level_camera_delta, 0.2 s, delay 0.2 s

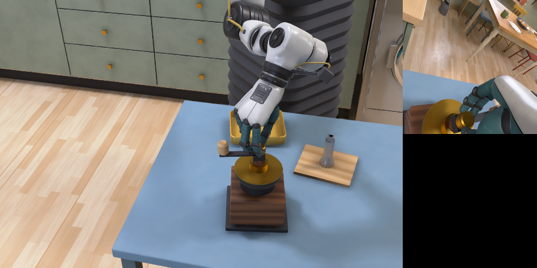R 106 708 871, 0 100 0, -68 0 -74, 15, tips 10 32 123, 26 61 126, 7 63 126, -10 43 56, -22 42 51. Base. Camera 902, -2 61 79, 100 3 0

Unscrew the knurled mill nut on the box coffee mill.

R498498501500412500486t505516496i496487496m499489495r500500500l501499501 B500500500
